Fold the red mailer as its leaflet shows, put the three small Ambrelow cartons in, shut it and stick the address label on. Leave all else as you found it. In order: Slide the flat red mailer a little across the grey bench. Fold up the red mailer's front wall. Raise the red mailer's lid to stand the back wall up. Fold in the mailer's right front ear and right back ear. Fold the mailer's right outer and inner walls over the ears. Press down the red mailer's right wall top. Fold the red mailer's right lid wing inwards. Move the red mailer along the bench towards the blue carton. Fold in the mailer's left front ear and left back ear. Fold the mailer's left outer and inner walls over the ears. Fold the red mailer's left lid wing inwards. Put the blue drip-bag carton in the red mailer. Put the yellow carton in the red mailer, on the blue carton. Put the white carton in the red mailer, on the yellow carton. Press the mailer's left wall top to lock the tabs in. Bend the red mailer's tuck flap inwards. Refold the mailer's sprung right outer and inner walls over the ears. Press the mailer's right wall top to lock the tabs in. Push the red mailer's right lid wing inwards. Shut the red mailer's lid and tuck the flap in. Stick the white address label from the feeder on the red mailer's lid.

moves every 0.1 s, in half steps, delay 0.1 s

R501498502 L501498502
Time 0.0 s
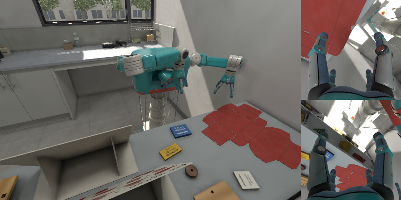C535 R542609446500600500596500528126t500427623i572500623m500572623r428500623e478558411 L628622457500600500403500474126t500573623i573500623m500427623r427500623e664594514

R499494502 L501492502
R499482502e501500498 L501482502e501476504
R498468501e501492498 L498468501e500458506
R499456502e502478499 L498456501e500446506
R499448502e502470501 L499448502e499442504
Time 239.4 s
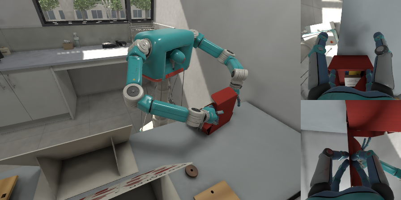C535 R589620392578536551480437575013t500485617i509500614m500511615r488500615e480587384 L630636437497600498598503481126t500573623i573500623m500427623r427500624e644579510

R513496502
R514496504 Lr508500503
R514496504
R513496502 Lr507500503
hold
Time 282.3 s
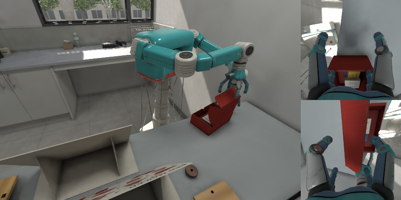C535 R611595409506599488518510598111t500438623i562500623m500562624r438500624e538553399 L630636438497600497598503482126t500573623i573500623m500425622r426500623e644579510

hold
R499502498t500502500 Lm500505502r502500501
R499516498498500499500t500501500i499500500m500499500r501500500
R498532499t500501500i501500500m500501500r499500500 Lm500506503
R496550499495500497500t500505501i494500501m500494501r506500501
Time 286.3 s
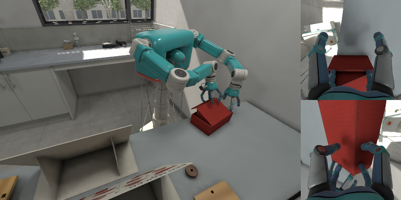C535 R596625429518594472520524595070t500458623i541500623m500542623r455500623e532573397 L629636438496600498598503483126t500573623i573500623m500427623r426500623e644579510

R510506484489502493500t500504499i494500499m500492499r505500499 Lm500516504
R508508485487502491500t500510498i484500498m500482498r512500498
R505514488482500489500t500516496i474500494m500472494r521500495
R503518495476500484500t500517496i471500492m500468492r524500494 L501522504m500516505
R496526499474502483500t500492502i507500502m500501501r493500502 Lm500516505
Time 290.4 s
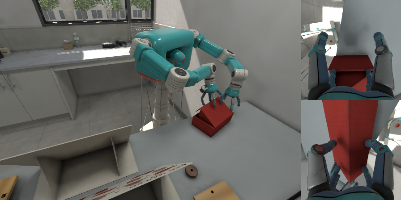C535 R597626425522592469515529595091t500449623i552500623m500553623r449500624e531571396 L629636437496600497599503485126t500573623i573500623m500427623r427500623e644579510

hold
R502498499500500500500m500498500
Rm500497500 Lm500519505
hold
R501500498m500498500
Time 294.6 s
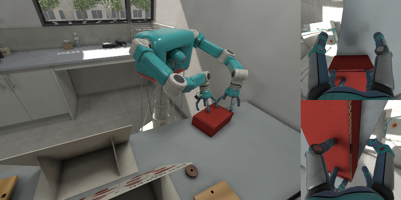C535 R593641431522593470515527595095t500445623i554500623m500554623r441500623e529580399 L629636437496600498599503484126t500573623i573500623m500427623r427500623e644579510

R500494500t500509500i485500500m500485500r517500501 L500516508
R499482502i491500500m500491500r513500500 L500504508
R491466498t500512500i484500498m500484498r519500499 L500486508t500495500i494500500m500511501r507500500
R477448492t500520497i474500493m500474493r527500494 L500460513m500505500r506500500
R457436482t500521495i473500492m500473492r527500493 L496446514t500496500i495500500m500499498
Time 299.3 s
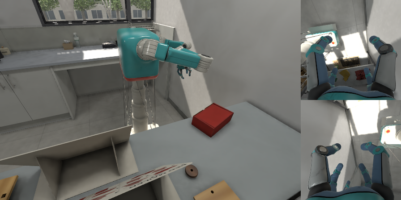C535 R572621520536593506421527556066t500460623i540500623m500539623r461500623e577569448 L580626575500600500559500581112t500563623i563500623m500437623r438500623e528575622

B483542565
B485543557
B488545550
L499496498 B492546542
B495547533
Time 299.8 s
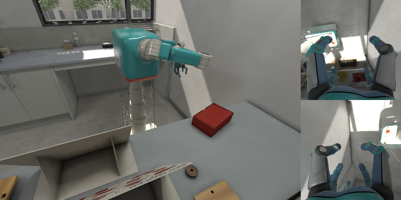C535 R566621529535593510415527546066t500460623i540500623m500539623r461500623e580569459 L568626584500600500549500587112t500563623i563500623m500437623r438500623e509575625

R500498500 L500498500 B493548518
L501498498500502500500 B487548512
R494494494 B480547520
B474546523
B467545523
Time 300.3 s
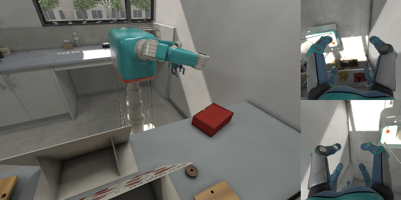C535 R561621527535593510415527546066t500460623i540500623m500540623r461500623e575569458 L562626582500600500549500587112t500563623i563500623m500437623r438500623e502574623

B460544523
B453543523
B447542523
B442541523
R499498498 B438540522
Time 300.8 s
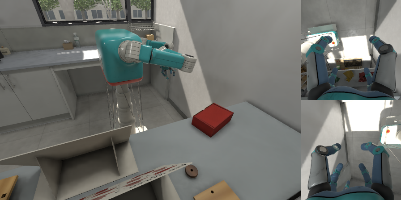C535 R536621516535593510415527546066t500460623i540500623m500540623r461500623e554569448 L537626571500600500550500587112t500563623i563500623m500437623r438500623e480574613

B435539522
B431538522
B429536522
B430535522
B429534522
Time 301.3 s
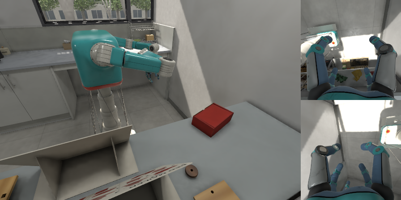C535 R502621501535593510415527546066t500460623i540500623m500540623r461500623e520569433 L504626556500600500550500587112t500563623i563500623m500437623r438500623e448574598

L499498498 B431532522
B433531522
B436530522
B439529522
B445528522
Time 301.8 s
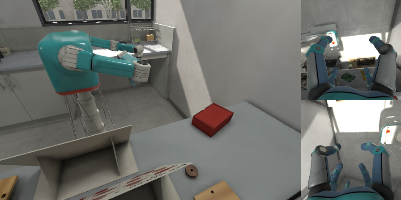C535 R472621487535593510416527546066t500460623i540500623m500540623r461500623e486569418 L473626542500600500550500587112t500563623i563500623m500437623r438500623e414574583

B451528521
B456527521
B463526522
B471526522
B478525522
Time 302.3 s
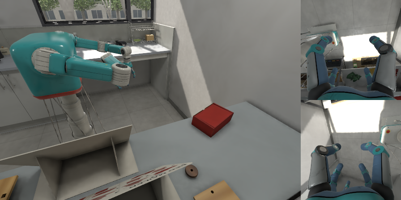C535 R446621476535593510416527547066t500460623i540500623m500540623r461500623e462569407 L448626531500600500550500586112t500563623i563500623m500437623r438500623e390574573

B486525522
hold
B499525519
R501498502 B499526499
R499498496500502500500 L501498496 B497526482
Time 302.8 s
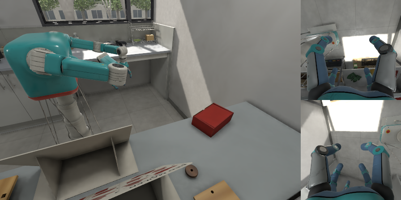C535 R441621477535593511414527544066t500460623i540500623m500540623r461500623e457569408 L442626532500600500548500588112t500563623i563500623m500437623r438500623e381574571

R496496493 B494525474
R495496497 B492524472
B490522470
L502498499 B489520463
R499498498 B487518459
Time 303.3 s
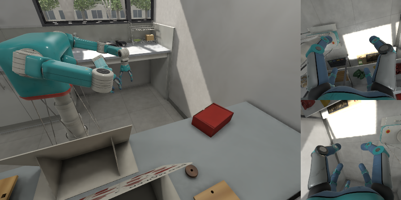C535 R438621462536593505422527557066t500460623i540500623m500540623r461500623e444569391 L447626516500600500560500580112t500563623i563500623m500437623r438500623e392574564

B485516451
R499498498 L498498499 B483514446
B482511441
B482508438
L500498500 B482506433
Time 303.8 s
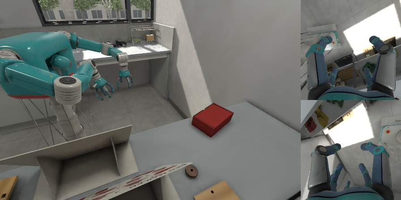C535 R426621437536593496440527575066t500460623i540500623m500540623r461500623e416569369 L448626487500600500579500561112t500563623i563500623m500437623r438500623e408574549

R500498500 B481504426
B481501425
L498496501 B482498424
B483496420
R499498498 B484494418
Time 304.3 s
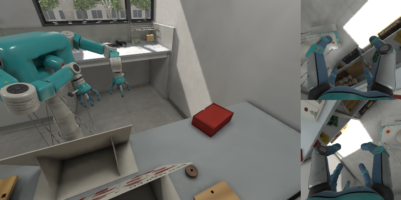C535 R408621417534593487461527588066t500460623i540500623m500540623r461500623e381569354 L442626459500600500592500539112t500563623i563500623m500437623r438500623e419574530

L499498498 B485492419
B487490422
B488488426
B489486431
B491484437
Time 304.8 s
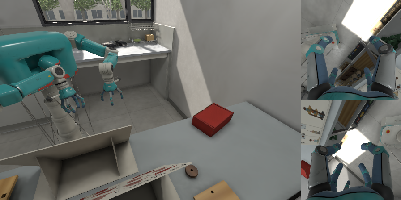C535 R391621404531593480479527594066t500460623i540500623m500540623r461500623e349569347 L434626439500600500598500520112t500563623i563500623m500437623r438500623e425574511

B493482448
B494481461
B496479473
R499496502
L499496502
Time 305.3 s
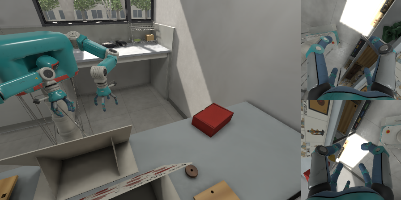C535 R380621396527593476493527596066t500460623i540500623m500540623r461500623e330569346 L427626424500600500600500505112t500563623i563500623m500437623r438500623e429574498

R501498502
hold
hold
hold
hold
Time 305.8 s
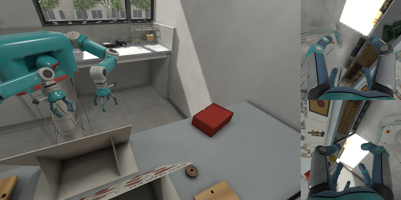C535 R380621395527593476494527596066t500460623i540500623m500540623r461500623e329569346 L427626424500600500600500505112t500563623i563500623m500437623r438500623e429574496

R499496502
hold
hold
R485500477492496502500t500501500i498500500m500498500r502500500 B500500500
R467504454485490507500i499500500m500499500r501500500
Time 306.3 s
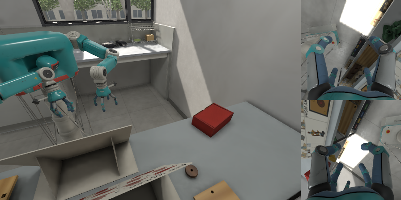C535 R380621395527593475493527596066t500460623i540500623m500539623r461500623e330569346 L427626424500600500600500505112t500563623i563500623m500437623r438500623e429574496

R454508430480484508500t500505499i494500499m500494499r507500499
R444510419476482509500t500502500i498500500m500498500r502500500
R438510412474482510500t500505499i493500499m500493499r508500499
R439510410472482511500t500500501i500500501m500500501r501500500
R441510409472480511500r499500500 L499498498
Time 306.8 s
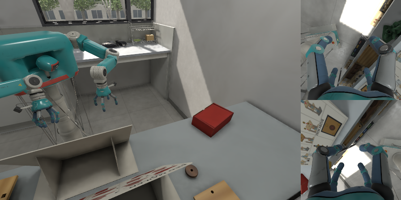C535 R367624374525589461477545586056t500465623i534500623m500534623r467500623e317564337 L428626424500600500600500505112t500563623i563500623m500437623r438500623e430574497

R441510409472480513500t500500501i500500501m500500501r499500500
R443508409472482513500t500501500i499500500m500499500r499500500
R449506407472482511500t500502499r501500500
R453504401472482511500
R457500398472480511500i499500500m500499500r500500501
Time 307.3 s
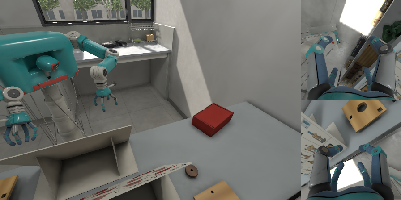C535 R353626352524580445459560569056t500465623i534500623m500534623r466500623e298557329 L428626424500600500600500505112t500563623i563500623m500437623r438500623e429574496

R459498400474480510500t500504499i493500498m500493498r505500499
R460498401474482512500t500502500i498500500m500498500r502500500 L499496502
R461500399472482513500t500505499i492500498m500492498r508500498
R461500399472480511500t500501501i500500501m500500501r500500501 L499498502
R461500399472480511500t500503500i495500499m500495499r505500499 L499498502
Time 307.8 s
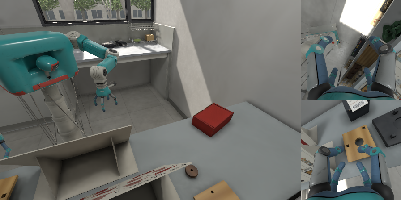C535 R343627324528568432442568544048t500469622i530500623m500530622r470500623e279550327 L427626424500600500600500505112t500563623i563500623m500437623r438500623e429574496

R464500400472482511500t500500501i502500501m500502501r499500501
R482502399474482510500e480494504
R500506396474480510500i501500500m500501500r499500500e498502501
R512508396474480510500t500501500i500500501m500500501e510510497
R515508399474482512500i499500500
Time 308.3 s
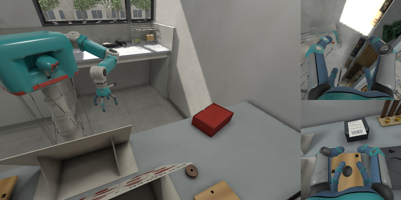C535 R337629294536551422429569512046t500470623i529500623m500529623r471500623e269547328 L427626424500600500600500505112t500563623i563500623m500437623r438500623e429574496

R515506410476484509500
R513506431481486508500r500500501
R505502461
R500498487496498501500m500500499
hold
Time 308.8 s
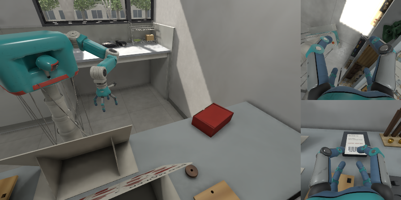C535 R340630275542541419424564493044t500471623i529500623m500529624r471500623e273552328 L427626424500600500600500505112t500563623i563500623m500437623r438500623e429574496

hold
hold
hold
R496510493499498498500 Lt500497501i496500501m500504501r504500501
R493524483 Lt500490501i486500502m500514502r514500502
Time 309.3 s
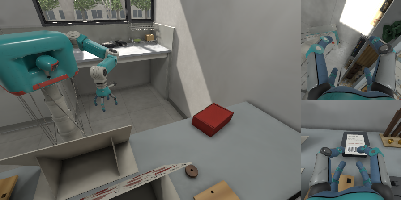C535 R340631275543541419424564492044t500471623i529500623m500529623r471500623e274552328 L427626424500600500600500505112t500563623i563500623m500437623r438500623e429574496

R492536473498496499500 Lt500495500i495500500m500505500r505500500
R496538468495496497500t500503500i497500500m500497500r503500499 Li497500499m500503499r503500499
R503530468495498497500t500506498i492500498m500493498r509500497 Lt500501499i499500499m500501499r501500499
R510518470495500497500t500503500i497500500m500498500r504500500 Lt500496499i497500499m500503499r504500499
R513506473495500497500t500503501i497500501m500497501r503500501 Lt500497500i496500500m500505500r504500500
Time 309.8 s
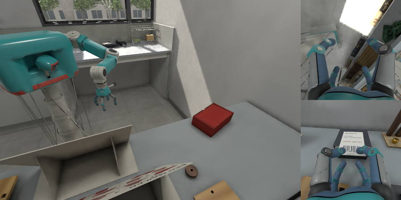C535 R340639268545538419425565489039t500474623i526500623m500527622r474500623e277560328 L427626424500600500600500505098t500557623i555500623m500445623r445500623e429574496

R512500478495500497500t500502499i497500499m500497499r503500499 Lt500495500i495500500m500505500r505500500
R509496487t500511496i485500494m500485494r515500494 Lt500496500i495500500m500505500r505500500
R503496495499500498500t500504500i497500500m500496500r503500500
Ri500500502 Lt500497500r502500500
Rt500501500i497500500m500497500r503500500 Lt500497500
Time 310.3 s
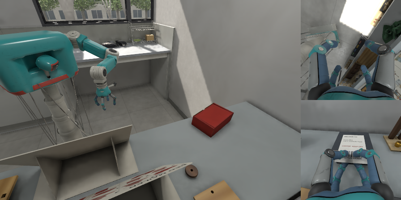C535 R343640263546534418427567487022t500482622i517500621m500518621r483500621e280564328 L427626424500600500600500505085t500550623i548500623m500452623r452500623e429574496

Rt500511495i484500492m500484493r516500492 Li496500500m500504500r503500500
Rt500499500i500500501m500501500r499500500 Lt500497500
Rt500504499i494500498m500494498r506500498 Lt500499500r504500500
Rt500509495i486500492m500488493r512500493 Lt500490499i486500498m500514498r515500498
Rt500517491i478500485m500479487r522500486 Lt500497500i496500500m500504500r504500500
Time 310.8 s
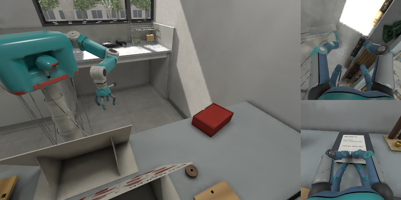C535 R343640263546534418427567487012t500486620i512500620m500512619r489500619e280564328 L427626424500600500600500505077t500546623i544500623m500456623r456500623e429574496

Rt500511494i482500488m500485491r516500490 Lt500499500i502500500m500498500r497500500
R499502502t500503499i487500492m500492495r509500495 Lt500503501r493500501
Rt500496503i497500499m500501501r500500501
Rt500494503i500500501m500504502r497500502 Lt500501500
Rt500496502i497500499m500500501r499500500 Li499500500m500501500r501500500
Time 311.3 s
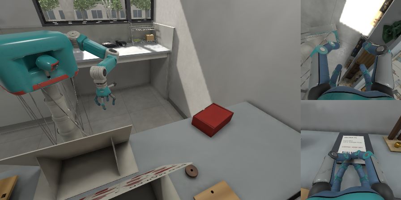C535 R343640263546534418427567486004t500491619i510500620m500508618r493500618e280564328 L427626424500600500600500505074t500544623i544500623m500456623r456500623e429574496

Rt500505497i488500492m500490494r509500494 Lt500494499i491500499m500509499r509500499
Rt500513492i479500485m500481487r518500487 Lt500497500i498500500m500502500r502500500
Rt500512492i479500485m500482487r519500487 Lt500492499i490500499m500510499r510500499
Rt500509494r517500487 Lt500501501i502500501m500498501r498500501
Rr516500488 Lt500499500i498500500m500502500r502500500
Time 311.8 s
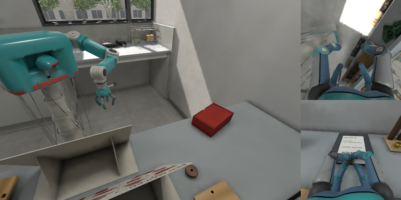C535 R343639262546534418427567486000t500493617i509500619m500507618r493500618e280564328 L427626424500600500600500505062t500538623i537500622m500463622r463500623e429574496

Li502500501m500498501r498500501
Lt500498500i497500500m500503500r503500500
Lt500490498i486500497m500514497r514500497
Lt500497500i496500500m500504500r504500499
Lt500489498i485500497m500514497r515500496
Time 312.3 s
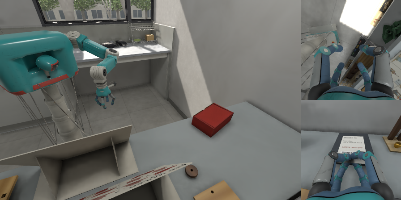C535 R343639262546533418427567486000t500493617i509500619m500507618r493500618e280564328 L427626424500600500600500505052t500534622i531500622m500469622r469500622e429574496

R499502502 Lt500499501i502500501m500498501r498500501
R499500502 Lt500497500i496500500m500504500r504500500
R499492504 Lt500500501i503500502m500497502r497500502
R498478507 Lt500496499i494500499m500505499r505500499
R493462512i482500486 Lt500498501i499500501m500501501r501500501
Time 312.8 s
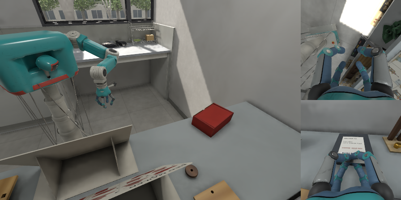C535 R343638262546534418427567486000t500494617i507500619m500507618r494500618e280563328 L427626424500600500600500505044t500530623i528500623m500472623r472500622e429574496

R487444521t500505497i486500490m500487491r513500491 Lt500496499i494500498m500506498r506500498
R483440532t500502499i491500494m500492495r509500495 L503490503498498501500t500488496i483500494m500517494r517500494
R481442541500498500500 L512482505496494499500t500498500i497500500m500502500r502500500
R479454556498496501500 L532466509493490498500t500503502i506500503m500494503r494500503
R473468577498494501500t500503498r509500494 L553446517487482498500i511500504m500490504r490500504
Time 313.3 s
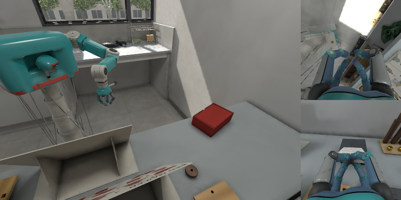C535 R339625271547535419427567486001t500493618i507500618m500507618r493500618e271552328 L429624424500600498600500508027t500522621i517500620m500482620r482500620e430573497

R467476591500494500500t500504497i490500493m500490493r510500493e463468509 L553444517487482498500
R466480596500494500500t500506496i487500491m500488491r513500491e461472510 L535460512491488498500i503500500
R468482595499492498500t500508495i485500489m500485489r515500489e466484510 L516478506496494499500
R468484593499492498500t500509494i484500488m499484488r516500488
R468484595500492500500
